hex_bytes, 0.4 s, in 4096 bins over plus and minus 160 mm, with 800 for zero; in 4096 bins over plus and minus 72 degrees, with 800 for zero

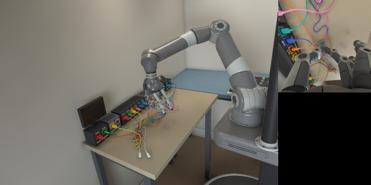R 20 547 1059, 0 100 0, 68 0 -74, 0, tips 0 -10 176, 30 99 175, 0 7 178, -30 100 174. Base. Camera 653, -5 40 92, 99 13 0

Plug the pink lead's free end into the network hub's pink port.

87E86B61E8057FC7D1FFE8008008008007F28068008008008007ED809800800800
